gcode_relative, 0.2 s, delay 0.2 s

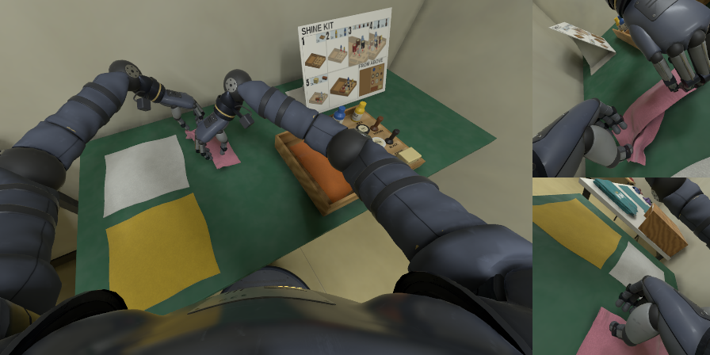R 517 138 57, 0 2 -100, -37 93 2, 24, tips 15 27 124, 21 67 125, 4 66 125, -12 67 121, -28 69 109. L 656 232 57, 0 -1 -100, -37 93 -1, 25, tips 15 -27 125, 21 -67 125, 4 -66 125, -13 -67 122, -27 -68 109. Base. Head -3 57. Camera 120 -3 526, 54 -3 -84, -5 -100 0

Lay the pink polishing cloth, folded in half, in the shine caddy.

T1 G91 G1 X8.7 Y-16.9 Z6.6 A0.0 B0.0 C0.0 S24.7
T2 G91 G1 X9.3 Y-18.1 Z6.5 A0.0 B0.0 C0.0 S24.6
